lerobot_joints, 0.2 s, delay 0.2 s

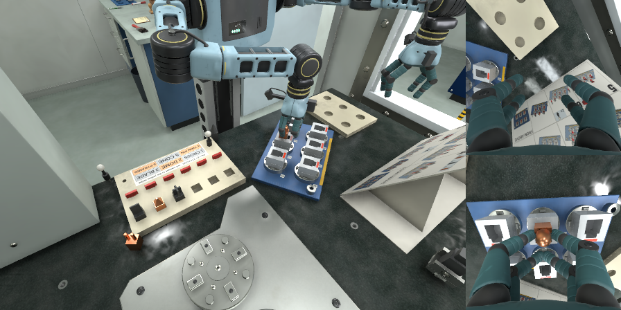R joints 85 31 -94 98 -95 83 129, 463 -80 90, 0 1 -100, -49 87 1, 18, tips 19 -17 130, 19 17 131, -19 5 127, -19 -5 127. L joints 92 27 -82 60 -93 98 81, 600 201 200, 0 0 -100, 66 75 0, 60, tips 19 38 131, 19 -38 131, -19 -38 131, -19 38 131. Torso joints 729. Base. Camera 819 -531 548, -59 39 -71, 57 82 -2
{"right_j1.pos": 85.5, "right_j2.pos": 30.9, "right_j3.pos": -94.3, "right_j4.pos": 98.3, "right_j5.pos": -94.8, "right_j6.pos": 83.3, "right_j7.pos": 128.7, "right_grip.pos": 16, "right_thumb_x.pos": 18.6, "right_thumb_y.pos": -17.2, "right_thumb_z.pos": 130.1, "right_index_x.pos": 18.6, "right_index_y.pos": 17.4, "right_index_z.pos": 131.1, "right_middle_x.pos": -18.6, "right_middle_y.pos": 4.9, "right_middle_z.pos": 126.5, "right_ring_x.pos": -18.6, "right_ring_y.pos": -5.5, "right_ring_z.pos": 126.6, "left_j1.pos": 92.1, "left_j2.pos": 27.3, "left_j3.pos": -82.4, "left_j4.pos": 59.7, "left_j5.pos": -93.1, "left_j6.pos": 98.1, "left_j7.pos": 81.1, "left_grip.pos": 54, "left_thumb_x.pos": 18.6, "left_thumb_y.pos": 37.9, "left_thumb_z.pos": 130.5, "left_index_x.pos": 18.6, "left_index_y.pos": -38.1, "left_index_z.pos": 130.8, "left_middle_x.pos": -18.6, "left_middle_y.pos": -38.3, "left_middle_z.pos": 130.9, "left_ring_x.pos": -18.6, "left_ring_y.pos": 38.1, "left_ring_z.pos": 130.8, "t1.pos": 729.1, "forward.pos": 0.0, "left.pos": 0.0, "turn_left.pos": 0.0}

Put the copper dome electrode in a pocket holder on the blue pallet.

{"right_j1.pos": 84.7, "right_j2.pos": 30.7, "right_j3.pos": -94.7, "right_j4.pos": 97.8, "right_j5.pos": -95.5, "right_j6.pos": 82.5, "right_j7.pos": 128.4, "right_grip.pos": 18, "right_thumb_x.pos": 18.7, "right_thumb_y.pos": -19.5, "right_thumb_z.pos": 130.3, "right_index_x.pos": 18.6, "right_index_y.pos": 19.6, "right_index_z.pos": 131.1, "right_middle_x.pos": -18.6, "right_middle_y.pos": 7.1, "right_middle_z.pos": 126.7, "right_ring_x.pos": -18.6, "right_ring_y.pos": -7.7, "right_ring_z.pos": 126.7, "left_j1.pos": 92.0, "left_j2.pos": 27.2, "left_j3.pos": -82.4, "left_j4.pos": 59.6, "left_j5.pos": -93.1, "left_j6.pos": 98.1, "left_j7.pos": 81.0, "left_grip.pos": 53, "left_thumb_x.pos": 18.6, "left_thumb_y.pos": 38.2, "left_thumb_z.pos": 130.5, "left_index_x.pos": 18.6, "left_index_y.pos": -38.2, "left_index_z.pos": 130.8, "left_middle_x.pos": -18.6, "left_middle_y.pos": -39.3, "left_middle_z.pos": 130.9, "left_ring_x.pos": -18.6, "left_ring_y.pos": 38.3, "left_ring_z.pos": 130.8, "t1.pos": 729.2, "forward.pos": 0.0, "left.pos": 0.1, "turn_left.pos": 0.0}
